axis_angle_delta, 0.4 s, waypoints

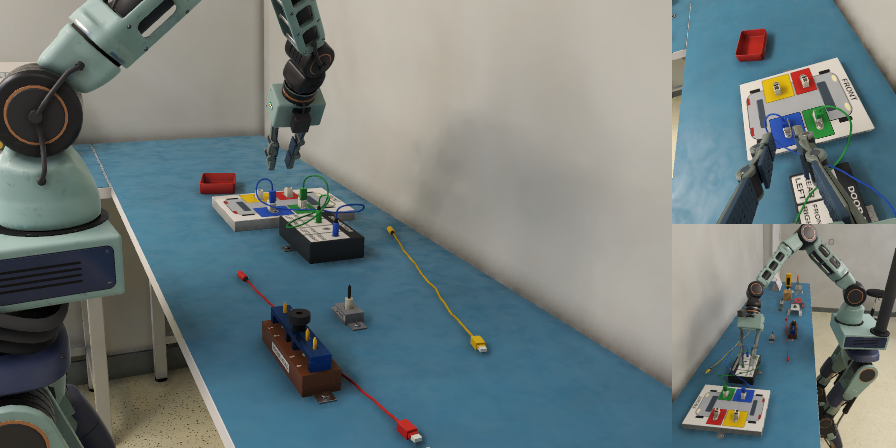R 522 348 152, 7 59 -80, 99 -11 1, 27. Base. Camera -88 -997 479, 46 84 -30, 88 -48 2

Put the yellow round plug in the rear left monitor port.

position: 0.5 -0.8 0.4; rotation: -0.33 -0.80 0.50 8.1; gripper: 3.2
base: 0.0 0.0 0.0
